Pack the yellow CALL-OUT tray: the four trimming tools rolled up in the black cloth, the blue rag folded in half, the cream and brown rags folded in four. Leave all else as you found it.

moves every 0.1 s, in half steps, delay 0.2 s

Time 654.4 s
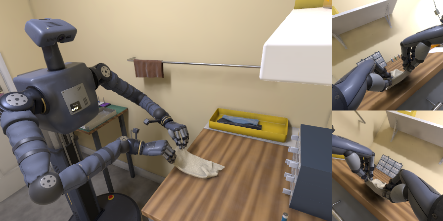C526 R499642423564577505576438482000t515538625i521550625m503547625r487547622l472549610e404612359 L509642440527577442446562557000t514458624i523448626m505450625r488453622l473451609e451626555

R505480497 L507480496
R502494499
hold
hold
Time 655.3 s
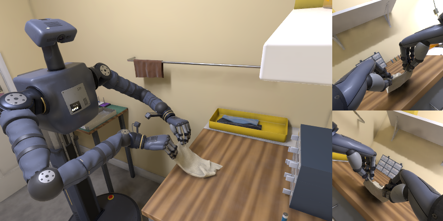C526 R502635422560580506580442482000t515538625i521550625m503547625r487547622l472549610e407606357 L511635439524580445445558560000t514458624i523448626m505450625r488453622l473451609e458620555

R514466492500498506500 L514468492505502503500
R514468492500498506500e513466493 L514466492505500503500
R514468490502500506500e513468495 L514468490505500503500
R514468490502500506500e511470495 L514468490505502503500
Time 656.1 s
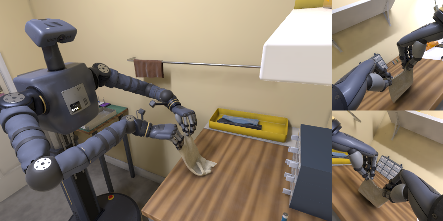C526 R508621418553585508584449482000t515538625i521550625m503547625r487547622l472549610e412594354 L518621435519585451444551565000t514458624i523448626m505450626r488453622l473451609e469610549

R513468493502500506500 L514468492503500503500
R512468491 L514466490503502503500
R514468490501500504500 L513466493505502503500
R514468492502498506500e508466500 L513468493505500503500e519472485
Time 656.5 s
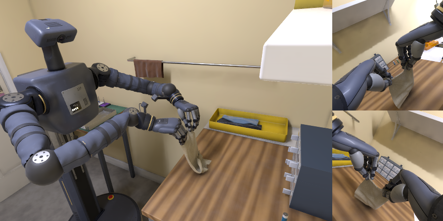C526 R511614417549587509587453483000t515538625i521550625m503547625r487547622l472549610e414588354 L521614434517587453442547567000t514458624i523448626m505450626r488453622l473451609e474606546

R514466492500498506500 L514468492503500503500
R513468493499500504500 L514468492503500503500
R513468493501500504500 L513468493505500503500
R514468490501500504500 L512466491504502501500
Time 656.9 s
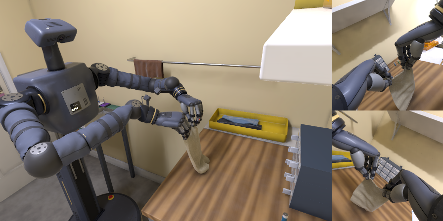C526 R514607415545589509589457484000t515538625i521550625m503547625r487547622l472549610e416582354 L523607432514589456442544569000t514458624i523448626m505450626r488453622l473451609e478600542

R514468490500500506500 L514468490504502501500
R513468493500498506500 L514468492505500503500
R514468492501498504500 L514468492503500503500
R514470492501500504500 L513470493503500503500
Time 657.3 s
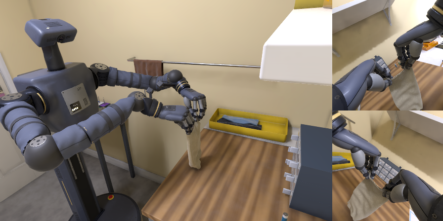C526 R517600413542590509590460483000t515538625i521550626m503547625r487547622l472549610e417577355 L526600430512590459442540571000t514458624i523448626m505449626r488453622l473451609e481595538

R507480494 L507480496502500501500
hold
L500500500
hold
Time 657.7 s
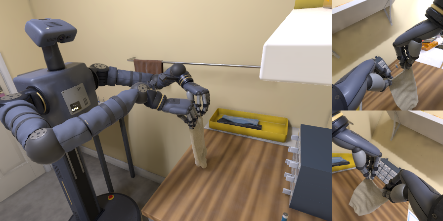C526 R520594412539592510591463484000t515538625i521550626m503547625r487547622l472549610e419573356 L529594429510592461441537572000t514458624i523448626m505449626r488453622l473451609e483591533

hold
hold
hold
hold
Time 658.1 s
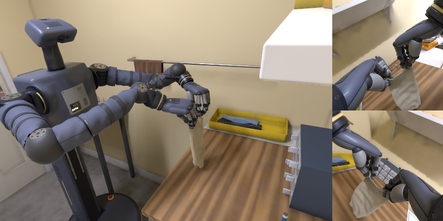C526 R519594412539591510591463484000t515538625i521550626m503547625r487547622l472549610e419573356 L529594428510592461441537572000t514458624i523448626m505449626r488453622l473451609e483591533

hold
hold
R500500500
hold
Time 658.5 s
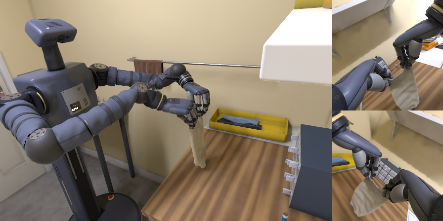C526 R519594412539591510591463484000t515538625i521550626m503547625r487547622l472549610e419573356 L529594428510592461441537572000t514458624i523448626m505449626r488453622l473451609e483592533

hold
hold
hold
hold
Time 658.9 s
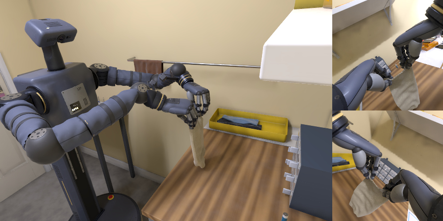C526 R519594412539591510591463484000t515538625i521550626m503547625r487547622l472549610e419573356 L529594428510592461441537572000t514458624i523448626m505449626r488453622l473451609e483592533

hold
hold
hold
hold
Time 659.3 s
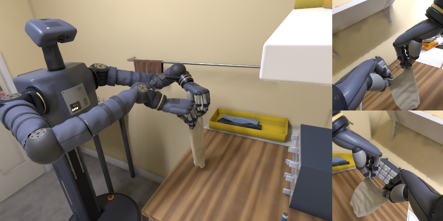C526 R519594412539591510591463484000t515538625i521550626m503547625r487547622l472549610e419573356 L529594428510592461441537572000t514458624i523448626m505449626r488453622l473451609e483592533

hold
hold
hold
hold
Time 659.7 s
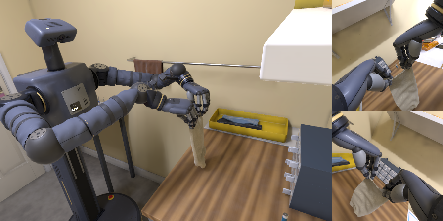C526 R519594412539591510591463484000t515538625i521550626m503547625r487547622l472549610e419573356 L529594429510592461441537572000t514458624i523448626m505449626r488453622l473451609e483592533

hold
hold
hold
hold
hold
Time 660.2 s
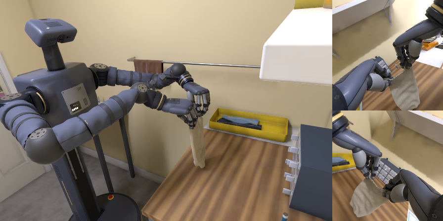C526 R519594412539591510591463484000t515538625i521550626m503547625r487547622l472549610e419573356 L529594428510592461441537572000t514458624i523448626m505449626r488453622l473451609e483592533

hold
R506498490499500498500 L508498492498500499500
R513498480499500496500e497496497 L514498482
R516500475499500496500e497496497 L516498475497500497500
R516500473499500496500e497500497 L516498475497500497500
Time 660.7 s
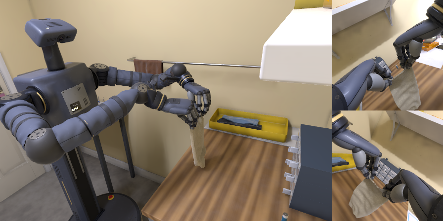C526 R520594410540591510591462484000t515538625i521550626m503547625r487547622l472549610e419573356 L530594427511591460441538571000t514458624i523448626m505449626r488453622l473451609e483592533

R516500475500502494500e497502497 L517498479495498497500
R517498477500502494500e495504495 L517498479495498497500
R517498479498500494500 L518498481495498497500
R517500479498500494500 L517500479497500497500
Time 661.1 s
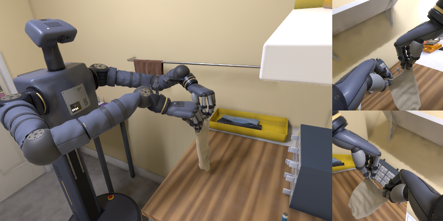C526 R524594405543590510589458483000t515538625i521550626m503547625r487547622l472549610e418573355 L534594422513590458441541570000t514458624i523448626m505449626r488453622l473451609e484592528

R515502479 L517502479497500495500
R517504477501502496500 L517504479495498495500
R517506479500502494500 L518506481495498497500
R517508479498502494500 L518508481495500497500
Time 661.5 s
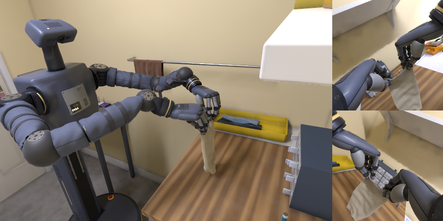C526 R528594400546588509588455483000t515538625i521550626m503547625r487547622l472549610e418574355 L538594417515588455443545568000t514458624i523448626m505449626r488453622l473451609e485592523

R518508481498500494500 L518508481495500495500
R516510481498500494500 L516510483495498497500
R509506487 L510506489498498499500
R501502498 L501504498
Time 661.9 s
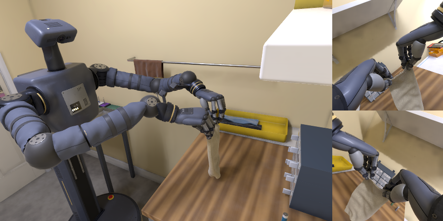C526 R533596396550586508586452483000t515538625i521550625m503547625r487547622l472549610e418576355 L542596413518586452443549566000t514458624i523448626m505449626r488453622l473451609e484593519

R495510503 L495512503
R491524506 L491524506
R489530507 L489528507
R487530507 L489528507
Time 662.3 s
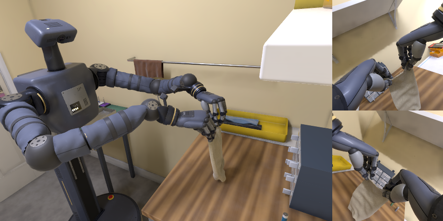C526 R533598395551586508585451483000t515538625i521550625m503547625r487547622l472549610e417578355 L542598412518586452443549566000t514458624i523448626m505449626r488453622l473451609e484595518

R486526508 L486528508
R484524508 L484524508
R482522509e490512494 L482524511
R480524511e490512494 L481522513
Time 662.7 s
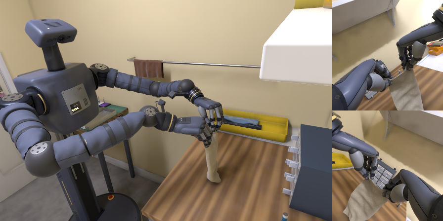C526 R530604397551586508585451483000t515538625i521550625m503547625r487547622l472549610e416582355 L540605414518586452443549566000t514458624i523448626m505449626r488453622l473451609e482599521

R478524512e490514494 L478522512
R478524512e491518496 L478522512
R479520514e491516496 L478520512
R479518514e491514496 L479518514
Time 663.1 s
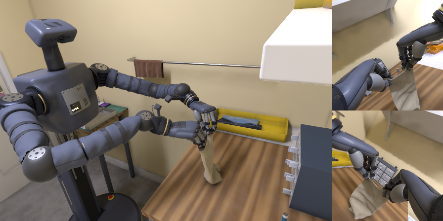C526 R526610399551586508585450483000t515538625i521550625m503547625r487547622l472549610e414585353 L535610416519586452443549566000t514458624i523448626m505449626r488453622l473451609e481603525

R478520512e488514495 L479518514
R478518512e491512496 L479518514
R477516514501500502500 L476518512501502502500
R477516514 L476516512502502501500
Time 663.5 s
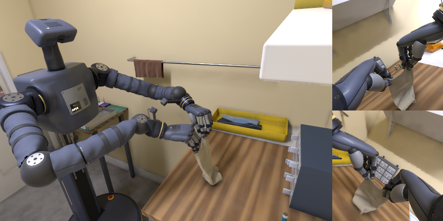C526 R521614402551585508585450483000t515538625i521550625m503547625r487547622l472549610e411589352 L531614419519586452443549566000t514458624i523448626m505449626r488453622l473451609e478606529

R477516514501500502500 L477514514502500501500
R475514515 L475516515e492504523
R475514515501500502500 L473516515502500501500e492504523
R475514515 L475512515
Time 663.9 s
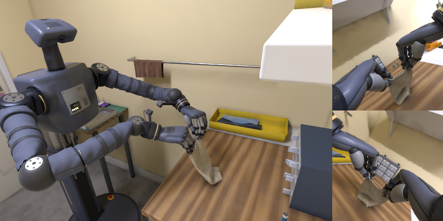C526 R516618405550586508586452483000t515538625i521550625m503547625r487547622l472549610e410592352 L525617422517586452443548566000t514458624i523448626m505449626r488453622l473451609e476608533

R473514515501498502500 L475512515
R475512515 L475510515502500501500
R475508515501500504500 L473510515
R473508515 L475508515502502501500
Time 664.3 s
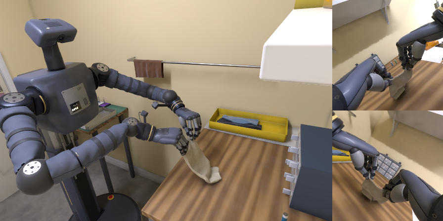C526 R510621408549587509586453483000t515538625i521550625m503547625r487547622l472549610e407594351 L520620425517587453442547567000t514458624i523448626m505449626r488453622l473451609e474610538

R473508515499500504500e497498497 L475510515503502503500
R475508515499498504500e497496497 L473510515
R475508515501498504500e495502497 L473508515503500503500
R473508515501500504500e498504501 L473506515505500503500
